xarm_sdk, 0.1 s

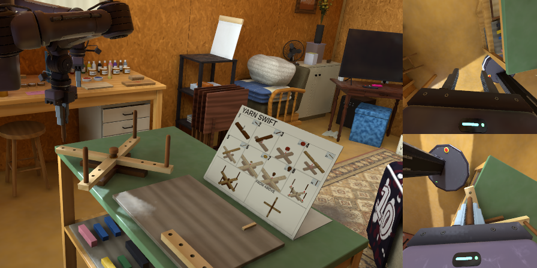R 280 42 162, 0 -1 -100, 85 53 0, 15. L 448 388 205, 0 0 -100, -30 -95 0, 52. Base. Camera -64 -1270 647, 55 75 -36, 82 -56 9
right.set_servo_cartesian([280.3, 42.2, 161.6, -179.8, 0.3, 122.3])
right.set_gripper_position(115)
left.set_servo_cartesian([447.8, 388.5, 205.1, 179.9, 0.0, -17.5])
left.set_gripper_position(403)
base.move(0.0, 0.0, 0.0)

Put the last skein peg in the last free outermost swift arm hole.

right.set_servo_cartesian([278.5, 50.5, 150.0, -180.1, 0.2, 122.3])
right.set_gripper_position(0)
left.set_servo_cartesian([447.8, 388.1, 205.1, 180.0, 0.0, -17.5])
base.move(0.0, -0.2, 0.0)
